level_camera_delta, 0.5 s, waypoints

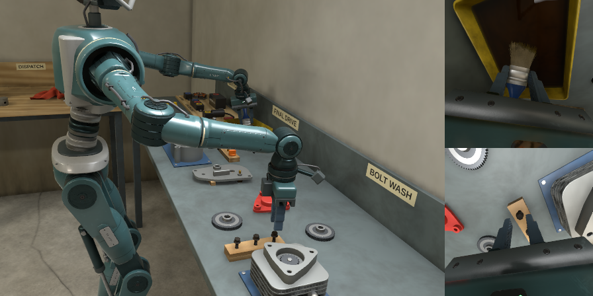R 158 526 850, 0 100 0, 8 0 -100, 28. L 133 543 1714, 19 97 16, -98 20 0, 38. Base. Camera 606, 2 37 93, 100 -5 0

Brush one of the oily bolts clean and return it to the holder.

R500522499500524499500 L500500500500500500490
